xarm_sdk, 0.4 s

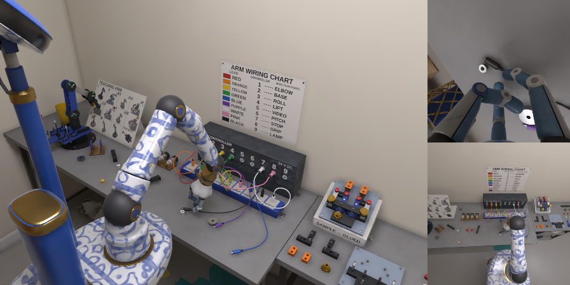R 438 58 840, -18 32 -93, 42 -83 -37, 23, tips 0 28 103, 14 7 146, -14 8 147. Base. Camera -372 -681 1841, 67 52 -53, 62 -79 1
arm.set_servo_cartesian([438.2, 58.0, 839.7, -158.3, 0.5, 27.4])
arm.set_gripper_position(140)
arm.move_thumb(0.0, 28.0, 102.9)
arm.move_index(13.6, 7.3, 146.2)
arm.move_middle(-13.6, 7.8, 146.6)
base.move(0.0, 0.0, 0.0)

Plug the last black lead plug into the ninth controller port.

arm.set_servo_cartesian([437.8, 75.6, 809.6, -158.2, 0.6, 32.9])
arm.set_gripper_position(138)
arm.move_index(13.5, 7.3, 146.3)
arm.move_middle(-13.5, 7.8, 146.6)
